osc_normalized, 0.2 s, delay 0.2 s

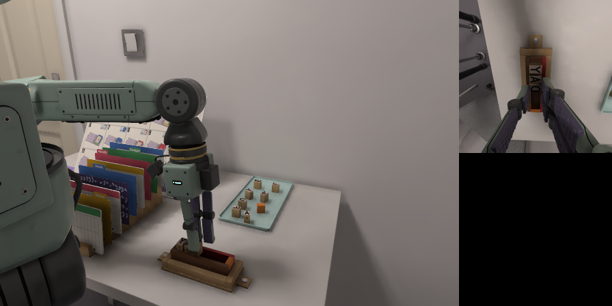R 501 -39 69, -4 -10 -99, 100 3 -4, 20. Base. Camera 116 -279 387, 86 40 -33, 42 -91 0

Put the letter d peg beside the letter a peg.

[-0.003, 0.001, -0.012, 0.000, 0.000, 0.000, 0.72, 0.000, 0.000, 0.000]
